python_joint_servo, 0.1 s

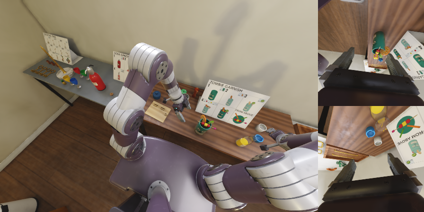R joints 46 22 24 110 -13 -17 8, 415 -528 253, 51 -42 -75, 63 77 -1, 93. L joints -13 16 23 113 -122 -39 47, 367 -8 259, -6 -54 -84, 99 -10 -1, 94. Torso joints 854. Base. Camera 6 25 856, 49 21 -84, 38 -92 0
right.servo_j([0.794, 0.380, 0.411, 1.916, -0.234, -0.298, 0.138])
right.gripper.move(0.093)
left.servo_j([-0.233, 0.284, 0.398, 1.977, -2.124, -0.685, 0.827])
left.gripper.move(0.094)
torso.move(0.854)
base.move(0.000, 0.000, 0.000)

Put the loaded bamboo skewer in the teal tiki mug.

finish()
